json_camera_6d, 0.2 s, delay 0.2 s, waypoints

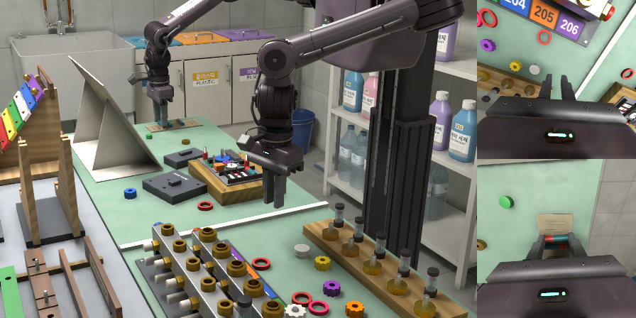R -256 -127 1926, 0 93 36, -49 -32 81, 47. L 71 81 1173, 0 93 37, -67 -27 69, 18. Base. Camera 613, 0 -93 -37
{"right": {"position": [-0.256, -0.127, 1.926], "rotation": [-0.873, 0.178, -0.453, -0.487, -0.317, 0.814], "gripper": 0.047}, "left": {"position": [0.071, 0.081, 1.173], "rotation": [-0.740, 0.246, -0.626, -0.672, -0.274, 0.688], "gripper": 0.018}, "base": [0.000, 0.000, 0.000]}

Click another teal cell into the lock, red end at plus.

{"right": {"position": [-0.256, -0.127, 1.926], "rotation": [-0.870, 0.178, -0.461, -0.494, -0.316, 0.810], "gripper": 0.037}, "left": {"position": [0.071, 0.081, 1.173], "rotation": [-0.736, 0.248, -0.630, -0.677, -0.267, 0.686], "gripper": 0.018}, "base": [0.000, 0.000, 0.000]}
